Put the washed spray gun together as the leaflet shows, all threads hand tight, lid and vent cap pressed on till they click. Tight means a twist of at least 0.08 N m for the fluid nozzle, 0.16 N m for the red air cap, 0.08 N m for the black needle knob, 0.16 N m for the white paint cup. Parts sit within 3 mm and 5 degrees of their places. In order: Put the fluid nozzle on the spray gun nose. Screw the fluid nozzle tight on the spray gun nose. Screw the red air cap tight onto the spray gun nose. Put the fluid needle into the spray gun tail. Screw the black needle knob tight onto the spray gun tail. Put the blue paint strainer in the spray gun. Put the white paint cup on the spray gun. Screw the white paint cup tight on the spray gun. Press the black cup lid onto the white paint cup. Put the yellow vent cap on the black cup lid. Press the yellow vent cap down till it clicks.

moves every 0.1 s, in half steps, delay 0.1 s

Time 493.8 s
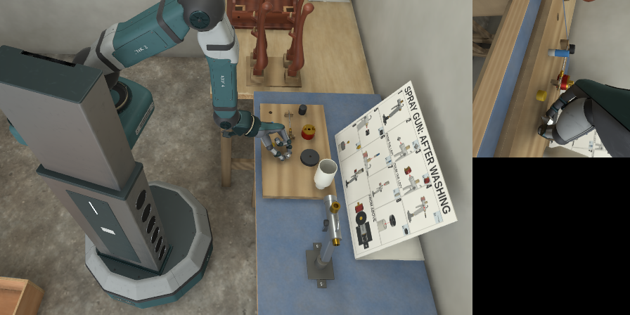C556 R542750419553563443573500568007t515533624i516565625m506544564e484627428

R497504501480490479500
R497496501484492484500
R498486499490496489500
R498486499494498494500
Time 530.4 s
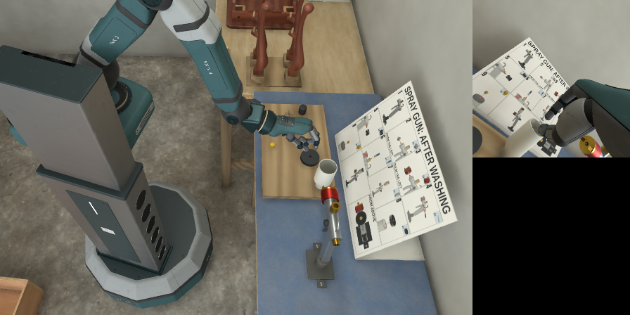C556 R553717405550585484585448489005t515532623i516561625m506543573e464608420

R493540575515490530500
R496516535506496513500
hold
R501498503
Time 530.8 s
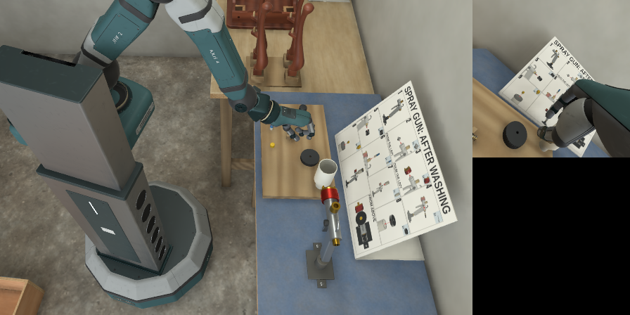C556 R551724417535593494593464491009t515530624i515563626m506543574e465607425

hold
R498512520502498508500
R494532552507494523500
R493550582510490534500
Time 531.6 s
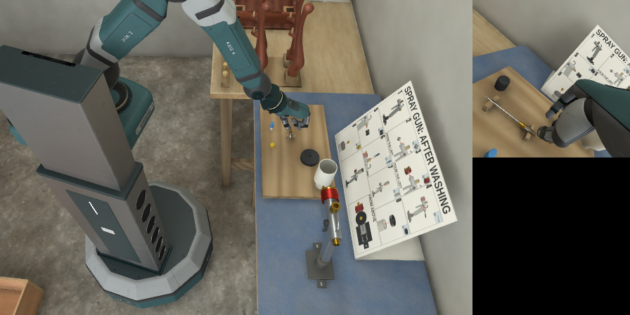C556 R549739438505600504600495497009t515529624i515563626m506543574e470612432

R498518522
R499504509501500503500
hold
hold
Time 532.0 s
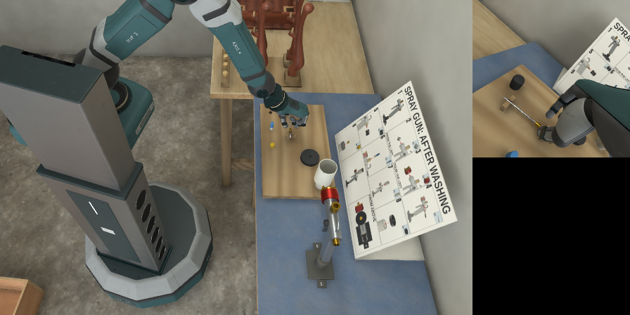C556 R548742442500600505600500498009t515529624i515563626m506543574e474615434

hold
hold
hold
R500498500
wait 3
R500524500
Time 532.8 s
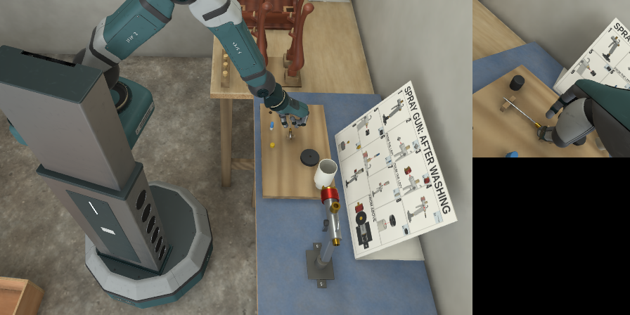C556 R548742442500600505600500498009t515529624i515563626m506543574e474615434

R499544502t500505500i501495500
R499536502
R500514500i500494500
Rt500504500i500494500
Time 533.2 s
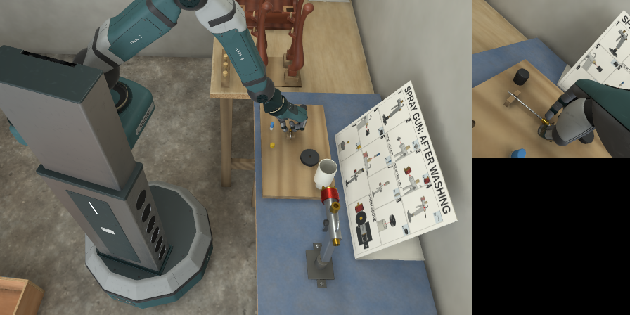C556 R548748442499600505600501498004t515533624i516560626m506543574e477618434

Ri501494500
Rt500503500i500499499
Rt500500501i500498499
Rt500503499i501493498m500500499
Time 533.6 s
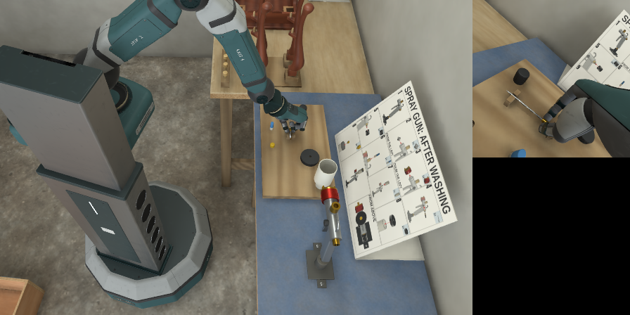C556 R548748442500600505600500498000t515536624i516556626m506543574e477619434

Rt500504498i501491498m500500497
Rt500505498
Rm500500497
Rm500500497
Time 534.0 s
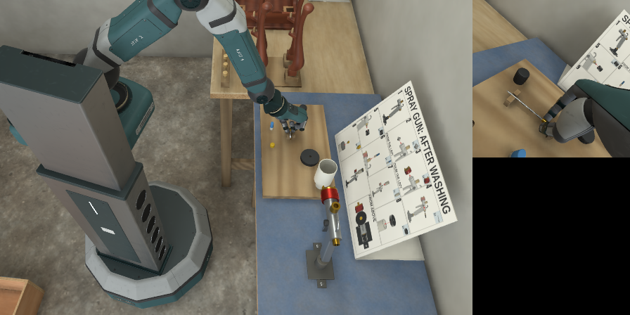C556 R548749442500600505600500498000t515536624i516555626m506543571e477619434

Rm500500497
R497498501m500500497
R497484501
R498470499
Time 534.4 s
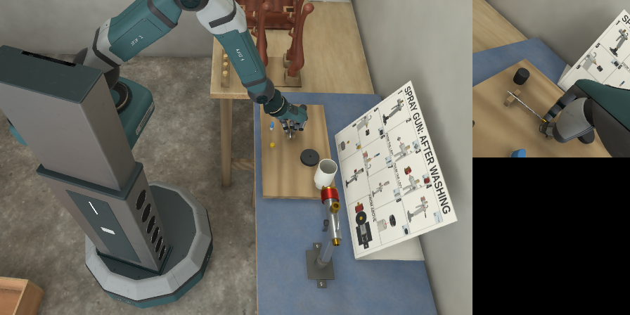C556 R548748442500600505600500498000t515537624i516556626m506543568e477619434

R491452492500502500500
R483446481501504503500
R465458458500510507500
R447474436500516512500
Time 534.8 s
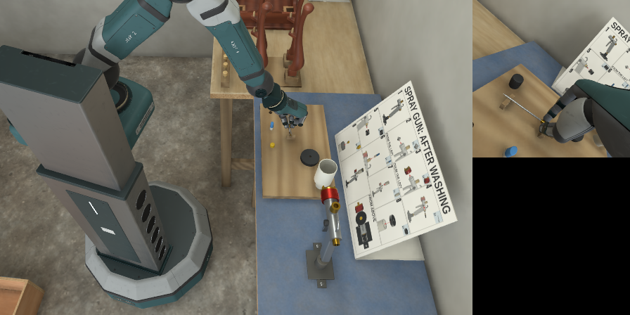C556 R546740440499600505600501497000t515536624i516554626m506543567e471612433

R433484418502522515500
R425488411502524515500
R432490420502522513500
R450492435503518511500
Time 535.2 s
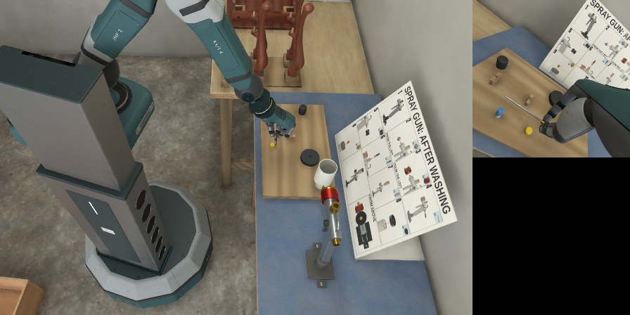C556 R533736426491599508598510482000t515536624i516554626m506543567e463606427

R472496460500510507500
R490500482500504504500
Rt502505499m500501499
hold
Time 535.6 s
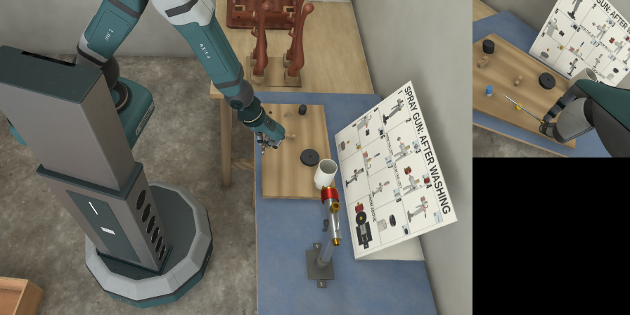C556 R525735417487599510595515474000t515536624i516554626m506543567e459603424

hold
hold
hold
R501500498
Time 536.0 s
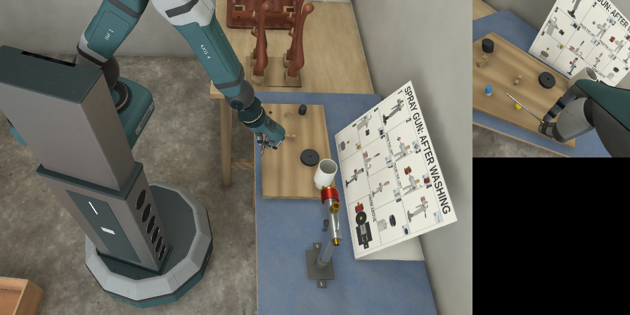C556 R525735417486599510595516474000t516536624i516554626m506544566e459603424

hold
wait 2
B500500504
B500500515
B500500531
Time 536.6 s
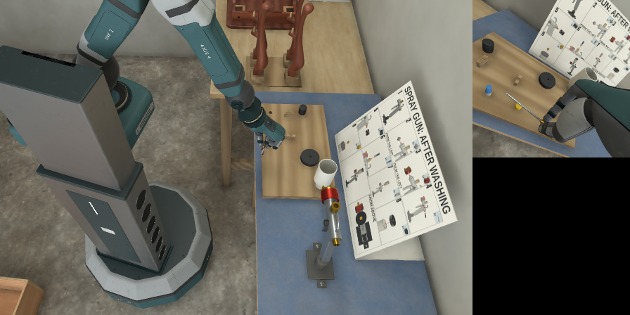C556 R526735418486599509596516475000t516536624i516554626m506544566e459603424

R499500502 B500500546
B500500558
B500500567
B500500572
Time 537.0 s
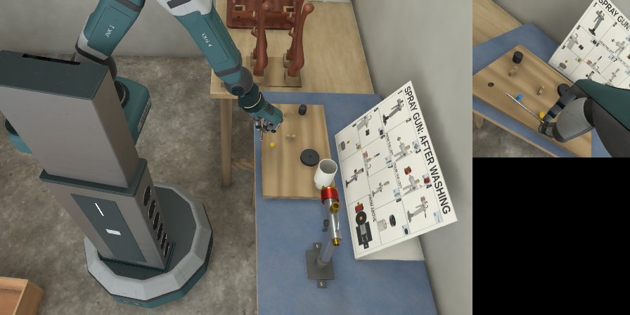C556 R524735434485599507598516489000t516536624i516554626m506544566e458603430

R499498502 B500500573
B500500570
B500500562
B500500551
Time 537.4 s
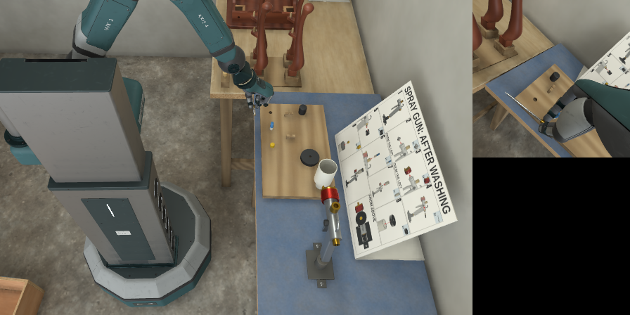C556 R518735458484599504598516509000t516536624i516554626m506544566e454603439

B500500538
R503500499 B500500522
B499500507
R501500498 B493500499
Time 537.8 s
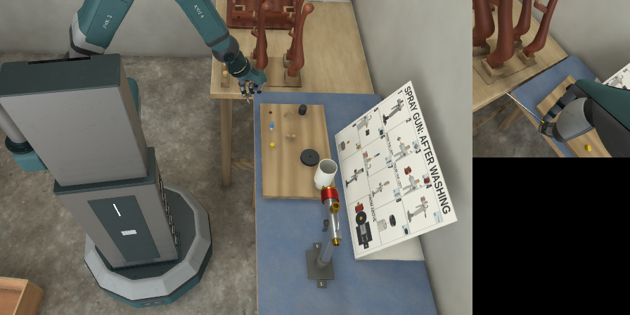C556 R514735468484599503597516519000t516536624i516554626m506544566e451603444

B485500498
B476500498
B468500498
B459500498
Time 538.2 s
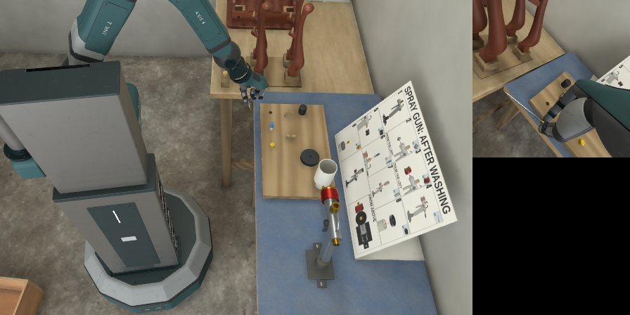C556 R515735460484599503597516518000t516536624i516554626m506544566e452603439

B452500497
B446500497
R500500500 B441500497
B436500497
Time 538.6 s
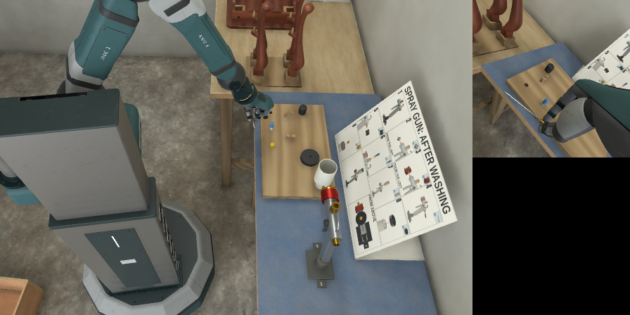C556 R518735439484599503597516518000t516536624i516554626m506544566e454603419

B432500496
B429500496
B427501496
B427501496
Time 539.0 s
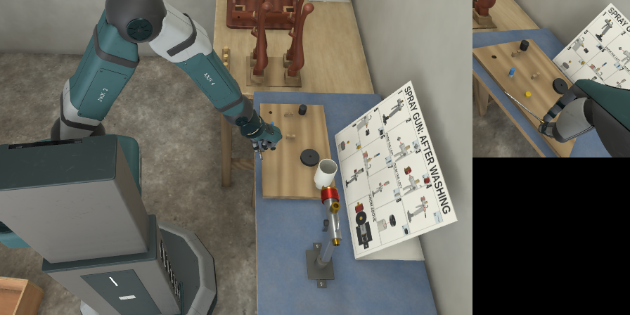C556 R522735409484599503597516517000t516536624i516554626m506544566e458603391

B427500498
B429500499
B431500497
B435500496
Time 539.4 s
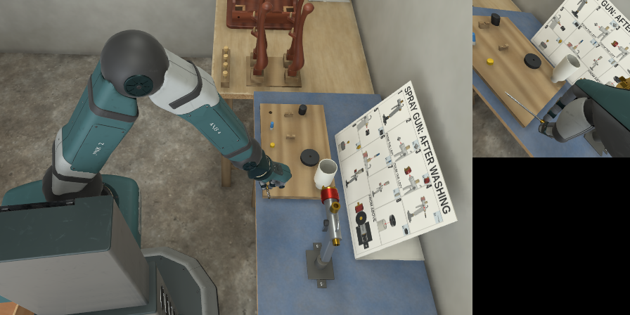C556 R526735378484599503598516516000t516536624i516554626m506544566e462603360

B440500497
B445500497
B451500498
B458500498
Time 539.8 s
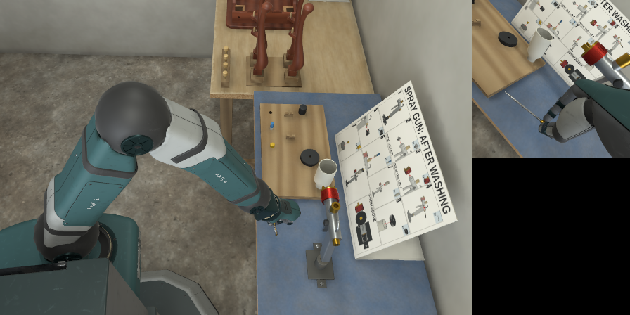C556 R529735352484599503598516515000t516536624i516554626m506544566e465603334

B466500498
B474500499
B483500499
B492500500
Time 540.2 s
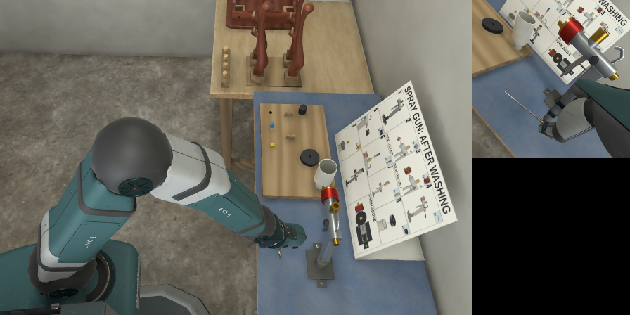C556 R531735338484599503598516514000t516536624i516554626m506544566e467603319

hold
hold
hold
hold
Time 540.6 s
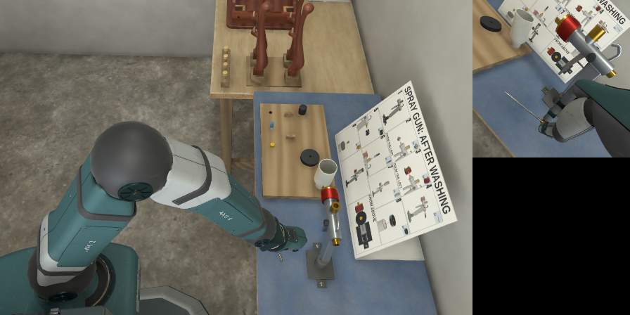C556 R531735338484599503598516514000t516536624i516554626m506544566e467603317

R514484476498506503500
R532466450498514508500
R551450423497518512500
R564440408496520514500
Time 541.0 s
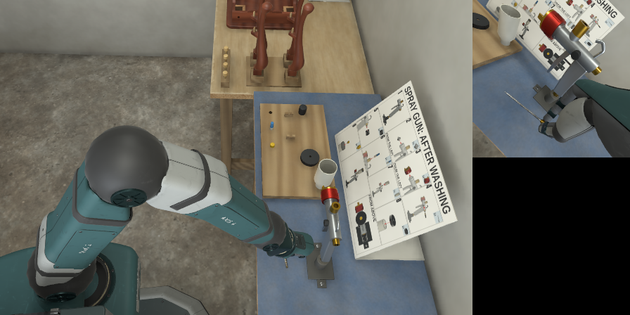C556 R535730331480598504598519508000t516536624i516554626m506544566e466602314

R575436402495518516500
R580438405495516516500
R579444414497512517500
R572452431498508515500
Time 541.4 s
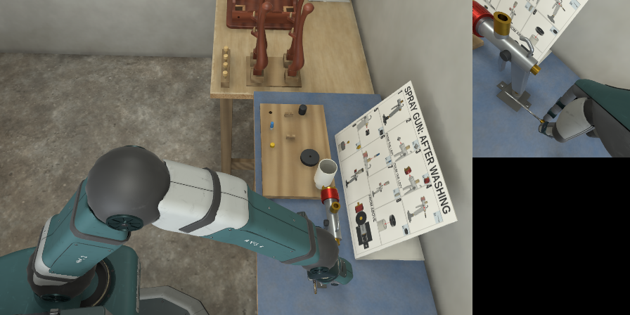C556 R550717312470595504595530495000t516536624i516554626m506544566e468603307

R552466468498500511500
R533478503499494506500
R515490514
hold
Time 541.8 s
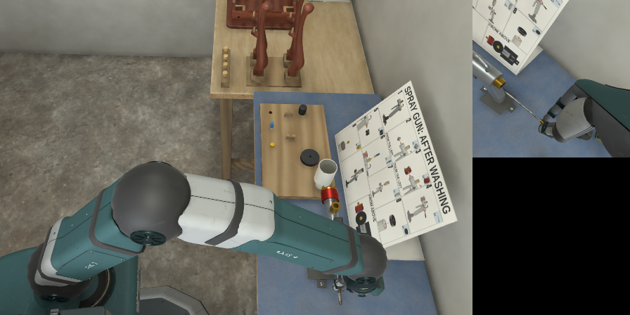C556 R560710307463593503593537495000t516536624i516554626m506544566e475608305

R500500500500498500500
hold
hold
R502500501500502500500
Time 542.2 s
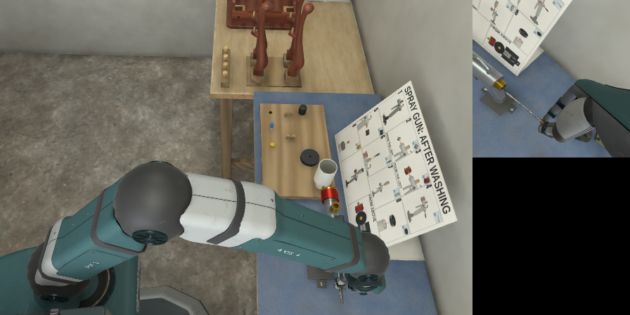C556 R560710307463593503593537496000t516536624i516554626m506544566e475608305

R502498504
R504498509501502498500
R501500514500500496500
R499500518501500494500
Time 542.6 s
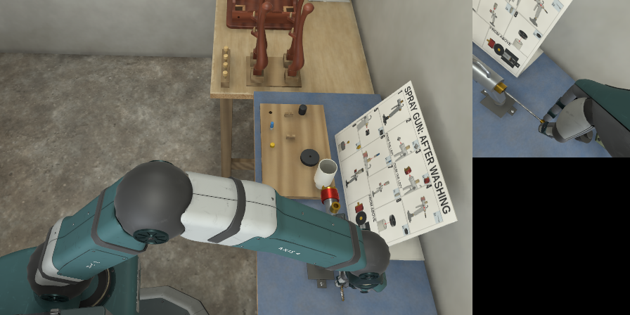C556 R561710309463593504593537495000t516536624i516554626m506544566e475608305

R499500521t500505499i501493498
R501500526502500497500
R500500531
R499500532
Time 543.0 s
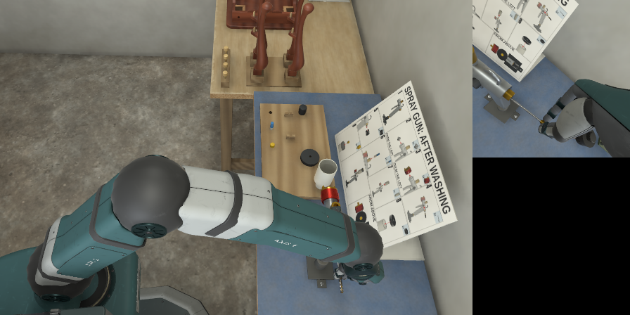C556 R561710313466594504594534495000t515535625i516553626m506544566e474607307

R501500533503500499500
R501502533502500501500
R502502532502500504500
R502502532501498505500
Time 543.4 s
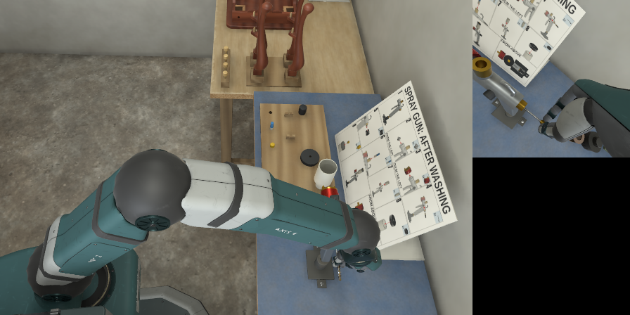C556 R561711320466594506594534496000t515535625i516553626m506544566e475608309

R501500533501498505500
R501502533501500505500
R500500531501500505500
R499500521501500505500
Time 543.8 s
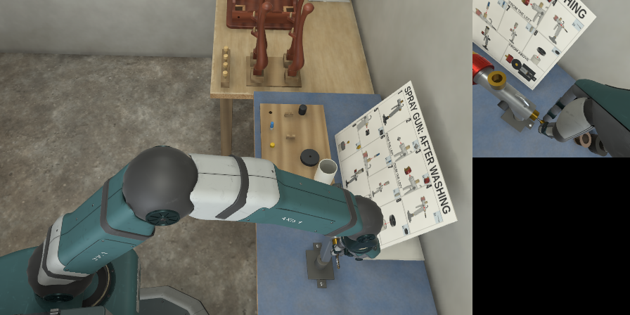C556 R561711327462592506592538497000t515535625i516553626m506544566e477609312

R499500509501500503500
hold
R500500500
Rt501504499i501496499
Rt500501500i500499500
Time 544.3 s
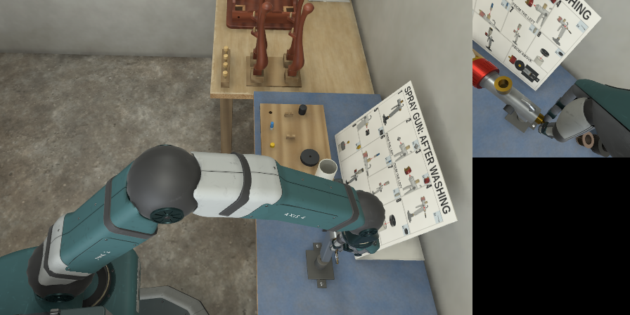C556 R561711329460592506592540497000t515535625i516553626m506544566e478610313

Rt500499500i500501500
Rt500497500i500503500
Rt500495500i499507500
Rt500492499i498517500m500499504
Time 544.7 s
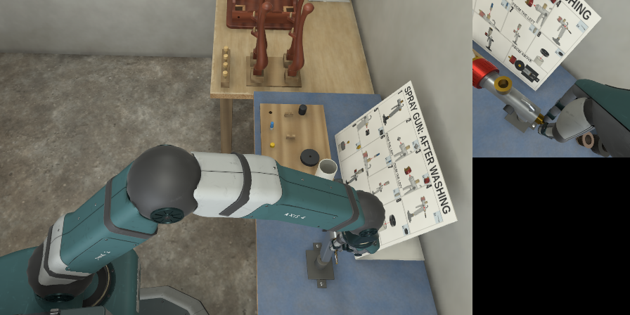C556 R561711328461592506592540497000t515533625i517553626m506544566e478610313

Rt500496499i498518499m500500505
Rt500500499i499509499m500500503
Rt500502500i500499499m500500502
Rm500500502
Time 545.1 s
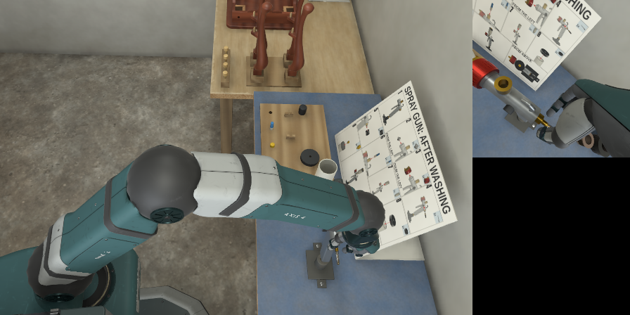C556 R561711328460592506592540497013t515528624i515569626m506544570e478610313

R500500496m500500502
R497502477500504500500m500500502
R496504456500510500500i500499500m500500502
R495504441500512500500
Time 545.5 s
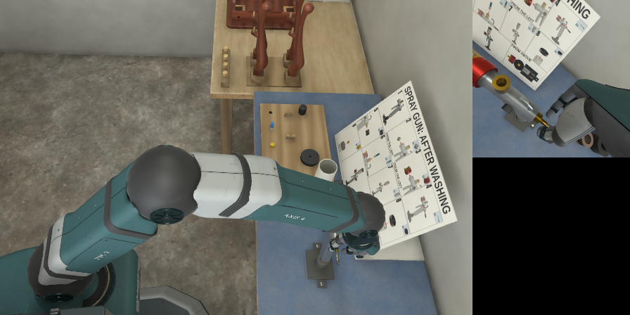C556 R561711327461592506592540496010t515530624i515565625m506544572e477610312

R490502443500512500500
R482496468500506500500m500500501
R476488497500500500500
R483488520500494500500
